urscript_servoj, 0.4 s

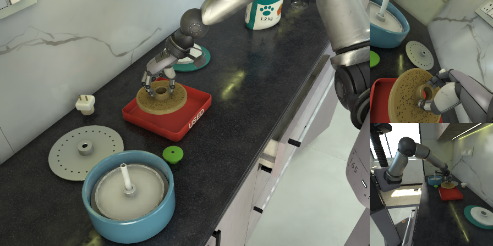R joints 167 42 -13 105 -37 -21 -9, 497 -349 939, 0 1 -100, 100 7 0, 34, tips 13 15 104, 20 62 106, 4 62 106, -9 36 47. Torso joints 691. Base. Camera 467 378 1492, -3 -73 -68, -100 7 -3
servoj([2.9112, 0.7310, -0.2254, 1.8245, -0.6480, -0.3609, -0.1531])
rq_move(147)
set_thumb([0.013, 0.015, 0.104])
set_index([0.020, 0.062, 0.106])
set_middle([0.004, 0.062, 0.106])
set_ring([-0.009, 0.036, 0.047])
set_torso([0.691])
set_base([0.000, 0.000, 0.0000])

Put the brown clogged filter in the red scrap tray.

servoj([2.8120, 0.8775, -0.2792, 1.7823, -0.7045, -0.2564, -0.2549])
rq_move(194)
set_thumb([0.015, 0.046, 0.095])
set_index([0.018, 0.045, 0.102])
set_middle([0.004, 0.046, 0.100])
set_base([0.000, 0.000, 0.0001])
